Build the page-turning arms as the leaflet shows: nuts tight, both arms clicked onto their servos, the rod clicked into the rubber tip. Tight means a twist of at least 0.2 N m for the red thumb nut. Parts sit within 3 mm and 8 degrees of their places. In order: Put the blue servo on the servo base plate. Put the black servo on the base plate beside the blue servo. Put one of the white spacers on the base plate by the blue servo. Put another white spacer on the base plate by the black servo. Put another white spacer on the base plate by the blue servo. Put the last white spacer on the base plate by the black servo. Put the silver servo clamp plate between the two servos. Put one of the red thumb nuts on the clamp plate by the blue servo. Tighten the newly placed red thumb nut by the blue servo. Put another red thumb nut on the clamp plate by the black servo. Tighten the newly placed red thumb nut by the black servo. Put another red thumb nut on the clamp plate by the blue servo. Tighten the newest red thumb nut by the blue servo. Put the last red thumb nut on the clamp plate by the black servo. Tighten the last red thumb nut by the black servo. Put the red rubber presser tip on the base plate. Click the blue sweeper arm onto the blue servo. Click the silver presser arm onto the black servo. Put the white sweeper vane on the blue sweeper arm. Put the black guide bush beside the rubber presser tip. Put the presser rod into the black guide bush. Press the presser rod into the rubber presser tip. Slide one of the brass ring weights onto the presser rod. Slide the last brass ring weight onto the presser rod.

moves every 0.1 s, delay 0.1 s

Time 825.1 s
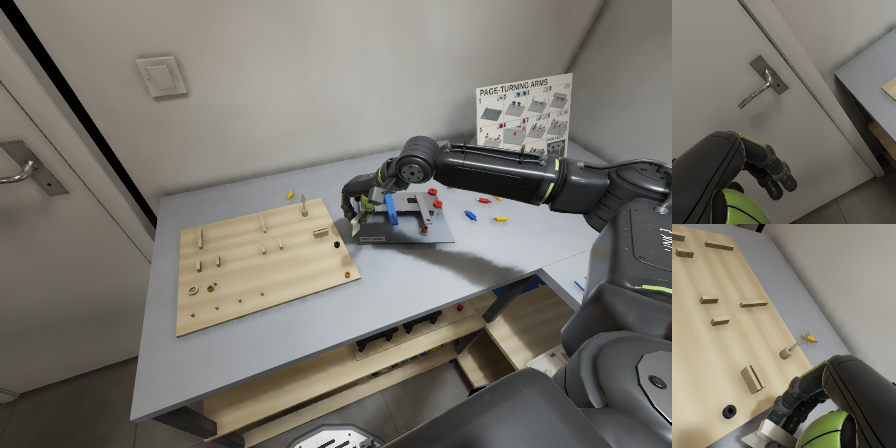C545 R512607368499600501419499559009t515534624i524559625m506559625r490542557l478541552e597553319 L362552283500600500540500408033t515477624i524430625m506429625r490460566l479461560e370540194 E477546

R531493507500482499500
R528494509499481500500
R525494512499481500500
R523494514500481500500
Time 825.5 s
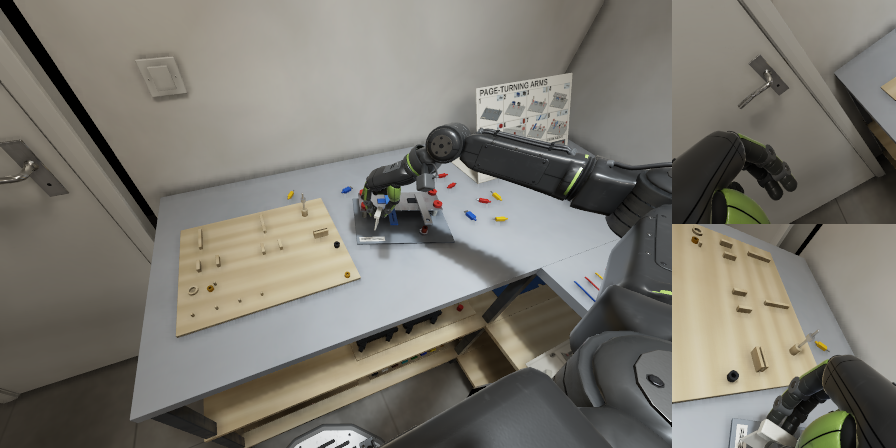C545 R525605372499600500406499534009t515534624i524559625m506559625r490542557l478541552e602552314 L362552283500600500540500408033t515477624i524430625m506429625r490460566l479461560e370540194 E477546

R521494517501481500500
R520496519500482500500e486498513
R517501518500484499500e484501513
R514505515501487500500e485504512
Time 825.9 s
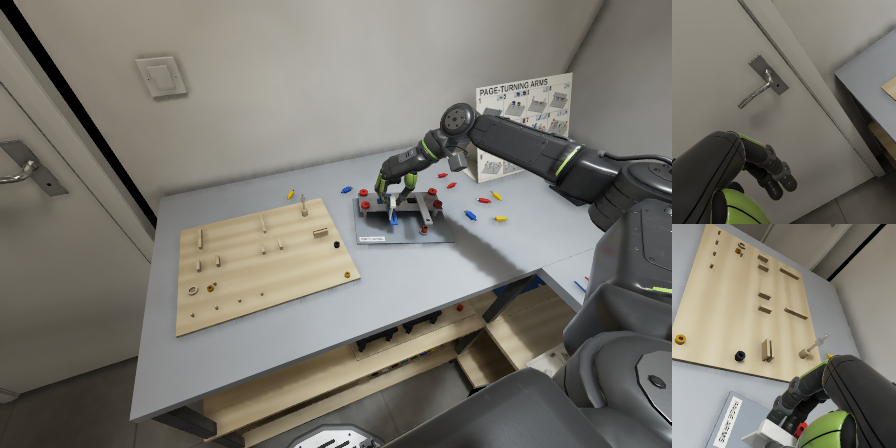C545 R534603380499600500400499508009t515534624i524559625m506559625r490542557l478541552e598552318 L362552283500600500540500408033t515477624i524430625m506429625r490460566l479461560e370540194 E477546

R508509508500493500500
R503508502
R501505499
hold
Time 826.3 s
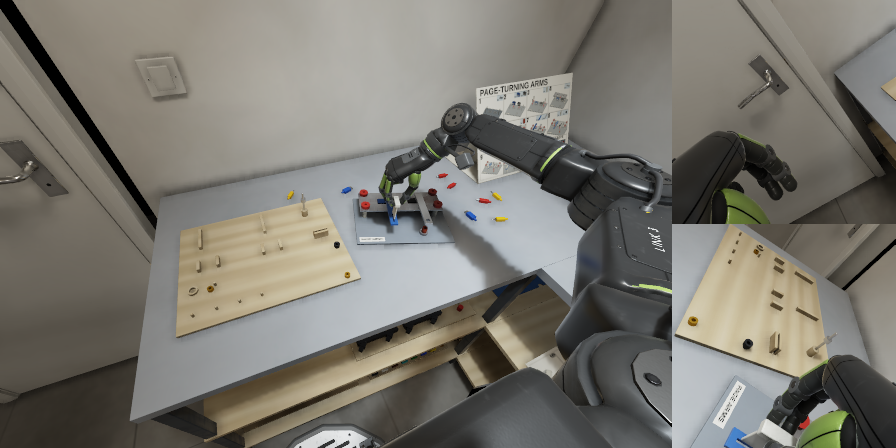C545 R537607383499600500400499499009t515534624i524559625m506559625r490542557l478541552e594554321 L362552283500600500540500408033t515477624i524430625m506429625r490460566l479461560e370540194 E477546

R500499499
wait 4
R500499499
hold
hold
R500501500500499500500
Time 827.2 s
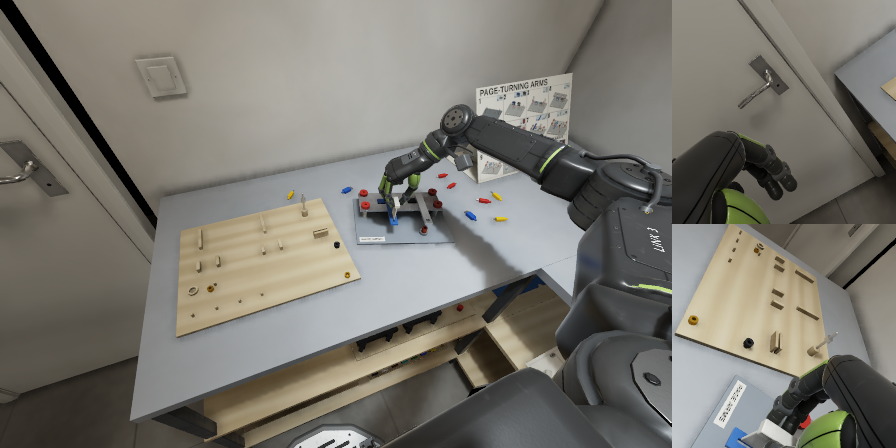C545 R536607383499600500400499499009t515534624i524559625m506559625r490542557l478541552e594555321 L362552283500600500540500408033t515477624i524430625m506429625r490460566l479461560e370540194 E477546

R500503499
R500503499
R501502499
hold
